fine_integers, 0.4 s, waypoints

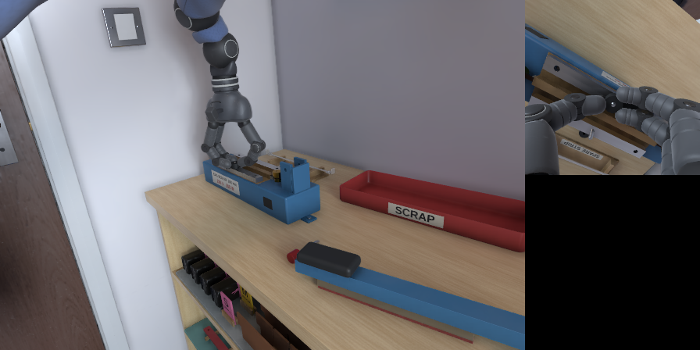R 687 100 77, 0 0 -100, -42 91 0, 11, tips 0 -20 158, 15 14 160, -15 15 160. Camera 263 -570 339, 56 75 -35, 77 -62 -10
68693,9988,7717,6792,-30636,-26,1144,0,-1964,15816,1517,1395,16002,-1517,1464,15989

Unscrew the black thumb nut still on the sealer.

68707,9961,7680,6706,-30649,-35,4070,0,-3635,15984,1517,3320,15971,-1517,3292,15958
